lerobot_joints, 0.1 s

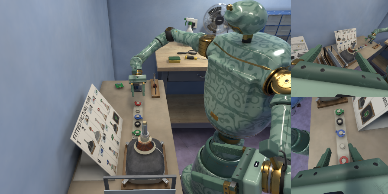R joints 93 83 -115 94 -63 58 -104, 419 -398 899, 19 60 -78, 96 -28 1, 55. L joints 56 34 25 82 141 -141 -173, 533 393 1210, 49 -81 -31, -87 -50 -7, 110. Torso joints 337. Base. Camera 798 645 1620, -32 -77 -56, -92 38 -1
{"right_j1.pos": 93.0, "right_j2.pos": 82.8, "right_j3.pos": -114.8, "right_j4.pos": 94.4, "right_j5.pos": -63.3, "right_j6.pos": 58.2, "right_j7.pos": -103.6, "right_grip.pos": 50, "left_j1.pos": 56.3, "left_j2.pos": 34.2, "left_j3.pos": 24.7, "left_j4.pos": 82.2, "left_j5.pos": 140.8, "left_j6.pos": -140.8, "left_j7.pos": -172.6, "left_grip.pos": 100, "t1.pos": 337.4, "forward.pos": 0.0, "left.pos": 0.0, "turn_left.pos": 0.0}

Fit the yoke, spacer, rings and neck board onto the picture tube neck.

{"right_j1.pos": 87.3, "right_j2.pos": 81.9, "right_j3.pos": -115.7, "right_j4.pos": 88.6, "right_j5.pos": -57.4, "right_j6.pos": 55.1, "right_j7.pos": -110.5, "right_grip.pos": 50, "left_j1.pos": 56.3, "left_j2.pos": 34.2, "left_j3.pos": 24.7, "left_j4.pos": 82.2, "left_j5.pos": 140.8, "left_j6.pos": -140.8, "left_j7.pos": -172.6, "left_grip.pos": 100, "t1.pos": 337.4, "forward.pos": 0.0, "left.pos": 0.0, "turn_left.pos": 0.0}
